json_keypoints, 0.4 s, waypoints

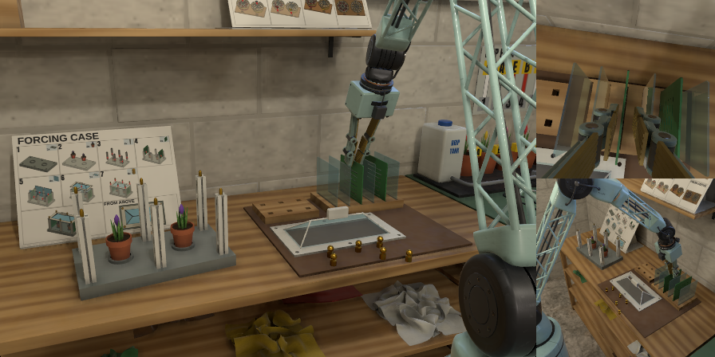R 511 -654 167, 26 -22 -94, -65 -76 0, 24. Camera 74 658 550, 47 -83 -32, -87 -49 1
{"arm": {"points": [480.0, -627.6, 280.1, 525.3, -637.3, 167.3, 496.9, -670.5, 167.2]}}

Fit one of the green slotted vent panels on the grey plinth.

{"arm": {"points": [484.6, -630.9, 262.0, 530.3, -641.4, 149.4, 502.0, -674.6, 149.4]}}
